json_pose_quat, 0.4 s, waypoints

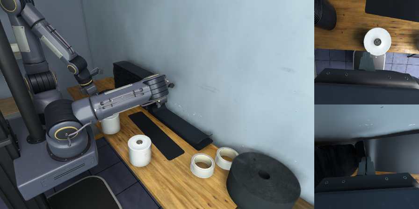R 631 -8 56, 21 29 -93, -3 -95 -31, 2. L 269 66 175, 26 -1 -97, -2 -100 0, 0. Camera -8 -796 669, 53 67 -51, 78 -62 1
{"right": {"position": [0.631, -0.008, 0.056], "rotation": [0.152, -0.982, 0.032, -0.103], "gripper": 0.002}, "left": {"position": [0.269, 0.066, 0.175], "rotation": [0.001, 0.991, -0.012, 0.130], "gripper": 0.000}}

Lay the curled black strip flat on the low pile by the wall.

{"right": {"position": [0.631, -0.009, 0.055], "rotation": [0.156, -0.982, 0.032, -0.105], "gripper": 0.036}}
